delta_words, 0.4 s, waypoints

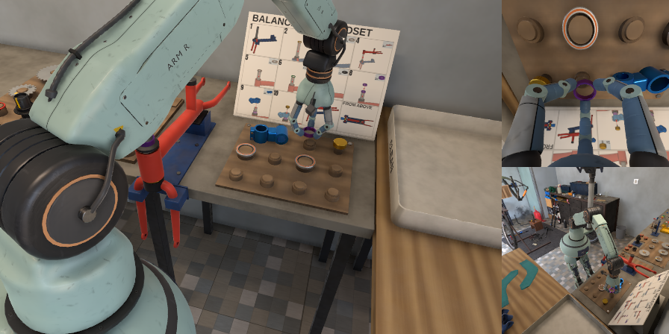R 173 538 775, 1 100 1, -70 0 71, 30, tips 0 -23 146, 19 11 146, -21 12 146. Base. Camera 598, 2 66 75, 100 -4 0

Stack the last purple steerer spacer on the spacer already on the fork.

R left 109 up 95 near 53 tipaway 0 close 15t500510496i488493495m512493495 B500500500
